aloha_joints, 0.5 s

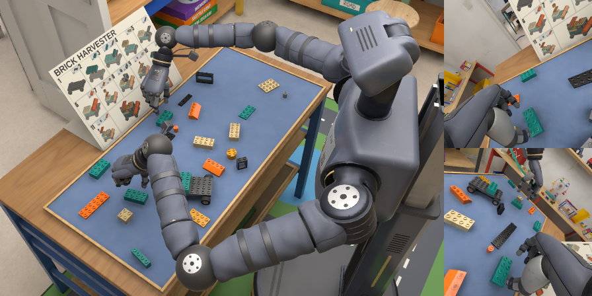R joints 80 33 -79 51 114 -74 -69, 657 -211 823, 0 0 -100, 15 99 0, 28, tips 15 17 125, 15 77 126, 6 44 74, -10 40 66, -22 39 59. L joints 70 31 -70 94 43 -79 56, 626 106 831, -1 1 -100, -100 5 1, 28, tips 15 -16 124, 15 -76 125, 6 -43 74, -10 -40 66, -22 -39 59. Torso joints 567. Base. Camera 191 772 1859, 17 -63 -76, -97 -25 0
[1.224, 0.536, -1.221, 1.638, 0.755, -1.387, 0.969, 0.29, 0.015, -0.016, 0.124, 0.015, -0.076, 0.125, 0.006, -0.043, 0.074, -0.010, -0.040, 0.066, -0.022, -0.039, 0.059, 1.399, 0.577, -1.374, 0.893, 1.989, -1.295, -1.202, 0.30, 0.015, 0.017, 0.125, 0.015, 0.077, 0.126, 0.006, 0.044, 0.074, -0.010, 0.040, 0.066, -0.022, 0.039, 0.059, 0.567, 0.000, 0.000, 0.000]

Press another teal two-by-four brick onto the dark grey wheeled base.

[1.208, 0.535, -1.226, 1.635, 0.732, -1.373, 0.983, 0.30, 0.015, -0.017, 0.124, 0.015, -0.077, 0.125, 0.006, -0.044, 0.074, -0.010, -0.040, 0.067, -0.021, -0.039, 0.060, 1.399, 0.576, -1.374, 0.892, 1.990, -1.296, -1.203, 0.30, 0.015, 0.017, 0.125, 0.015, 0.077, 0.126, 0.006, 0.044, 0.074, -0.010, 0.041, 0.066, -0.021, 0.039, 0.058, 0.567, 0.000, 0.000, 0.000]
